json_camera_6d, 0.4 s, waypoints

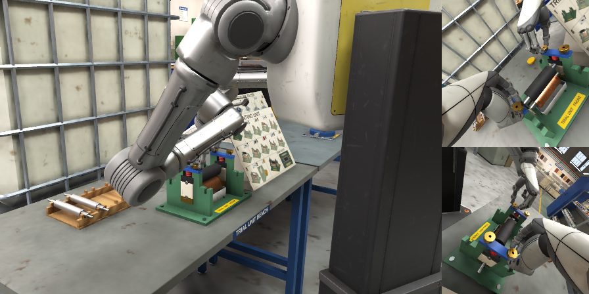R -24 0 1383, -2 97 26, -53 21 -82, 17, tips 16 34 134, 25 69 135, 7 66 135, -11 43 68. L -75 54 1183, -2 97 26, 61 22 -76, 17, tips 16 -34 134, 25 -67 135, 7 -66 135, -11 -44 67. Base. Camera 539, 2 -97 -26
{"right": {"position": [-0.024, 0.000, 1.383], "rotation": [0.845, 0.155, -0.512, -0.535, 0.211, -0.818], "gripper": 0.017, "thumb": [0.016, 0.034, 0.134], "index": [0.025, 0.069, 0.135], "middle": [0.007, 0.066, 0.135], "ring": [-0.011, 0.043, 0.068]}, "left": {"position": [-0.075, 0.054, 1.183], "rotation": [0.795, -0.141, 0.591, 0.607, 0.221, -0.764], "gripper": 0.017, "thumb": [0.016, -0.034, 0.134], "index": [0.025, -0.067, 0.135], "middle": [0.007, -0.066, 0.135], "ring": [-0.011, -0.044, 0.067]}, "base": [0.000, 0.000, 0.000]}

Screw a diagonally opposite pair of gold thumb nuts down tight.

{"right": {"position": [-0.023, 0.001, 1.382], "rotation": [0.159, 0.265, -0.951, -0.987, 0.026, -0.158], "gripper": 0.001, "thumb": [0.020, 0.071, 0.117], "index": [0.023, 0.053, 0.129], "middle": [0.006, 0.049, 0.127], "ring": [-0.011, 0.044, 0.063]}, "left": {"position": [-0.075, 0.053, 1.184], "rotation": [0.981, 0.074, -0.178, -0.191, 0.250, -0.949], "gripper": 0.001, "thumb": [0.018, -0.061, 0.124], "index": [0.023, -0.055, 0.130], "middle": [0.006, -0.055, 0.130], "ring": [-0.011, -0.045, 0.062]}, "base": [0.000, 0.000, 0.000]}
